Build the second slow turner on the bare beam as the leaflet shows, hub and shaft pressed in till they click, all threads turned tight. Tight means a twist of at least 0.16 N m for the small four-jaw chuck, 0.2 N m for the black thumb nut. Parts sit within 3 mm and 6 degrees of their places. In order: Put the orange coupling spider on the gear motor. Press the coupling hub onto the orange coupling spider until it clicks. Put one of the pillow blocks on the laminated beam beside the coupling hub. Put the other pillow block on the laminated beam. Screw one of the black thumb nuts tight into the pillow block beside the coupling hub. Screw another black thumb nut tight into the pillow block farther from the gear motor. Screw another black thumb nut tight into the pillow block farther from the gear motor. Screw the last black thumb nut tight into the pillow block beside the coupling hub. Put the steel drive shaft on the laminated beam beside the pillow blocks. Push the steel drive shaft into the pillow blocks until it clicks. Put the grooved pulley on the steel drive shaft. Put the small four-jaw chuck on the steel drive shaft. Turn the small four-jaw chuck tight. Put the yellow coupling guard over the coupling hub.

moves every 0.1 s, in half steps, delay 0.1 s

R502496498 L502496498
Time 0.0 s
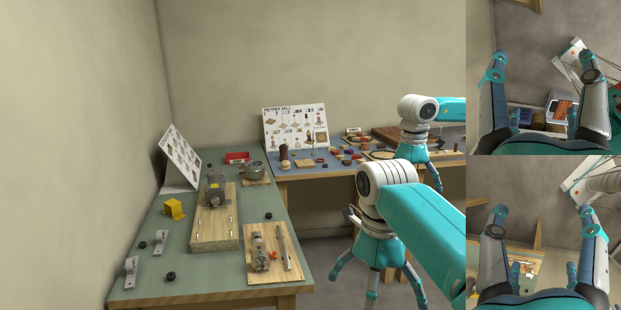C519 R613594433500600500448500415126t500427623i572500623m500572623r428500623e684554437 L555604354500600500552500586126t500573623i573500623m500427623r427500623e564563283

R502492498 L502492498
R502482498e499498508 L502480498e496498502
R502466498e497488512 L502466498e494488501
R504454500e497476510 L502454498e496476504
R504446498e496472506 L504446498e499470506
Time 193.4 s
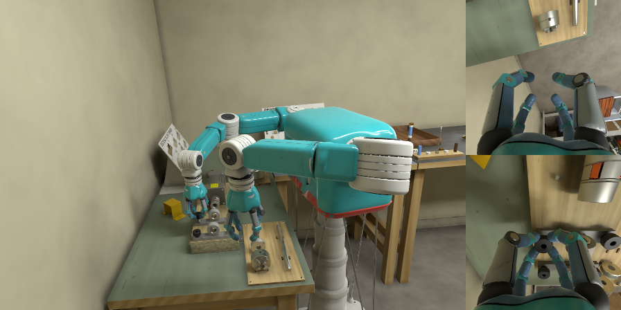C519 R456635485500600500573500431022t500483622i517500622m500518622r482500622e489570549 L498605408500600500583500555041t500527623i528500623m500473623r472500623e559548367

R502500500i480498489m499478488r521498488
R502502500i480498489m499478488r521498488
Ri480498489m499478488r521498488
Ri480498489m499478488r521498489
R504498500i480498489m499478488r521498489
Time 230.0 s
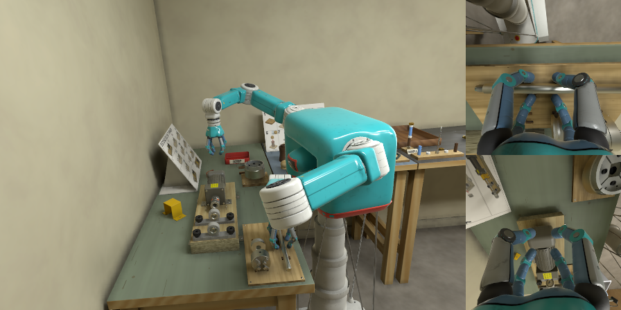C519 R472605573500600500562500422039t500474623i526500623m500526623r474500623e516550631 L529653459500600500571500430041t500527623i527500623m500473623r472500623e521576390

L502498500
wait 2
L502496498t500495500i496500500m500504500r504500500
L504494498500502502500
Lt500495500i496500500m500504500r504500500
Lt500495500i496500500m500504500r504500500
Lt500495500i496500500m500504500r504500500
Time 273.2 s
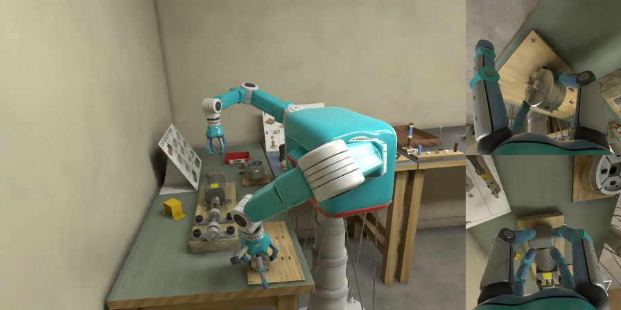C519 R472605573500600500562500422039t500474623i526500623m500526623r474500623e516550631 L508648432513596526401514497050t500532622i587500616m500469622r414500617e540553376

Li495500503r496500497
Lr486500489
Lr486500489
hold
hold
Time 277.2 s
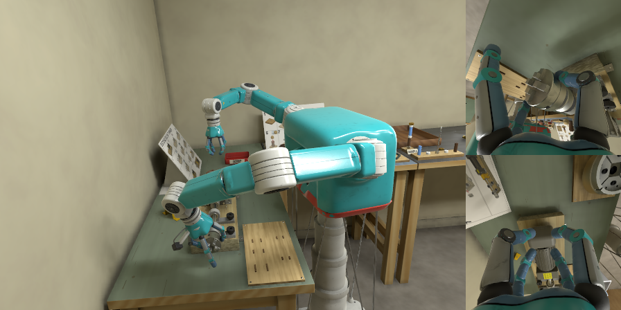C519 R472605573500600500562500422039t500474623i526500623m500526623r474500623e516550631 L471637443532591527406534497050t500532622i581500619m500469622r402500607e516562401

L502494504
hold
L502494504
L502494504
L501492506
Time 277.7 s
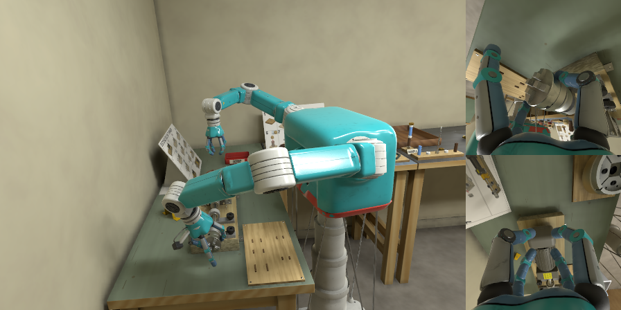C519 R472605573500600500562500422039t500474623i526500623m500526623r474500623e516550631 L471637444532591527406534497050t500532622i581500619m500469622r402500607e516562401

L502492504
L502494504
L502494504
hold
L502492504
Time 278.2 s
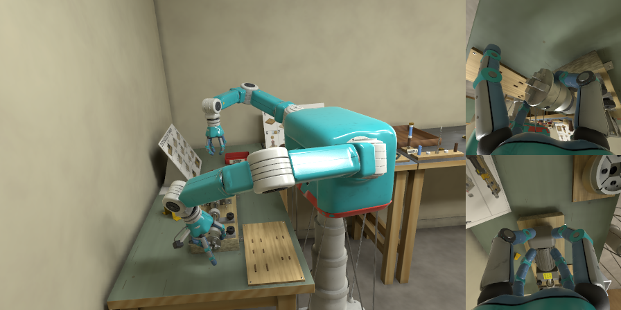C519 R472605573500600500562500422039t500474623i526500623m500526623r474500623e516550631 L471637445532591527406534497050t500532622i581500619m500469622r402500607e516562402

hold
L502494500
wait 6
L502492502499498510500
L504492502500498526500
L506492503499500536500
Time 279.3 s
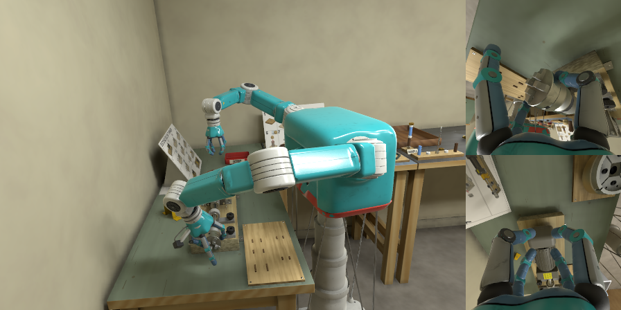C519 R472605573500600500562500422039t500474623i526500623m500526623r474500623e516550631 L471637445531591527406533497050t500532622i581500619m500469622r402500607e516561401

L506492503499500538500
L506494504499500538500
L506494503499500538500
L506494503497498538500
L506496503497498538500
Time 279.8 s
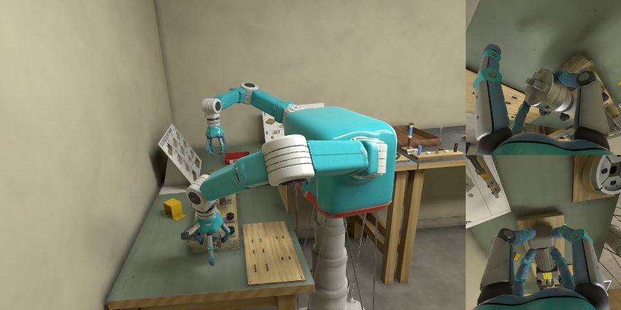C519 R472605573500600500562500422039t500474623i526500623m500526623r474500623e516550631 L471637445501596526400501497050t500532622i581500619m500469622r402500607e524552392

L506496503499500538500
L504496502499500538500
L504496504500500528500
hold
hold
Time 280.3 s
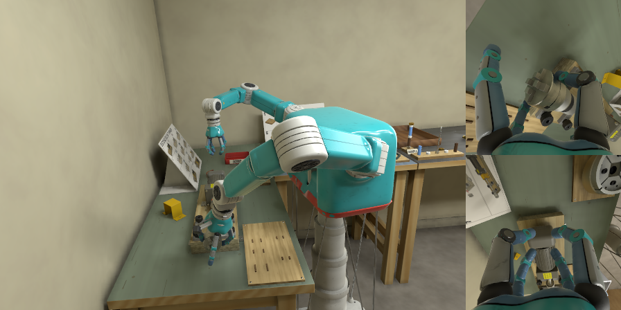C519 R472605573500600500562500422039t500474623i526500623m500526623r474500623e516550631 L472637445467591525406467497050t500532622i581500619m500469622r402500607e529544390

hold
L500498504t500466480m500548464
Lt500483494m500527489
L500496504t500501500m500500501
Lt500502500m500499500
Lt500502500m500498500
Lt500503500m500498499
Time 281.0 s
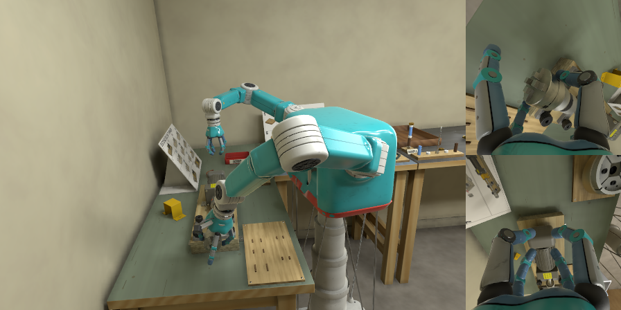C519 R472605573500600500562500422039t500474623i526500623m500526623r474500623e516550631 L472637446466590526406466497055t500534622i581500619m500466623r402500607e529543390

Lt500505501i506500497m500495500r501500501
Lt500503501i510500493m500495500
Lt500502501i510500493
Li504500497m500499500r501500501
Lt500501500i503500497
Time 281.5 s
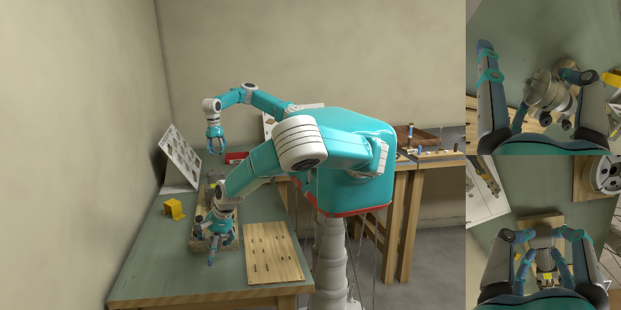C519 R472605573500600500562500422039t500474623i526500623m500526623r474500623e516550631 L472637446466591525406466497065t500539623i589500614m500460623r403500608e529544390

Li503500497
L502496500i504500497
L504490498508502495500
L506482499519506488500i504500497
L504478496528508482500i503500497
L504476496530510482500i503500497
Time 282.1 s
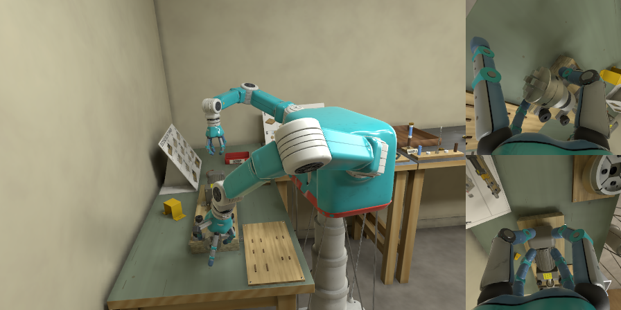C519 R472605573500600500562499422039t500474623i526500623m500526623r474500623e516550631 L472635446470590532405470496066t500540623i593500612m500460623r403500608e531546387

L488474497521508488500i503500497
L468474499510504495500i502500498
L472498504
L490534501i502500498
L494554499i505500496
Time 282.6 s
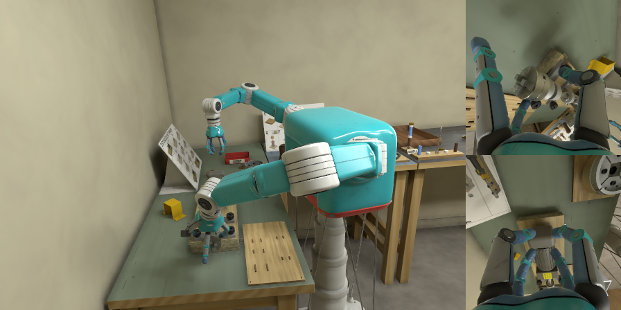C519 R472605573500600500562500422039t500474623i526500623m500526623r474500623e516550631 L468630446481586547402480497068t500540623i592500612m500458623r403500608e532555382

L484556499m500508500
L508542501i505500495m500510500
L554526503i503500497m500510500
L562496501m500504500
L532462501i503500497m500499500
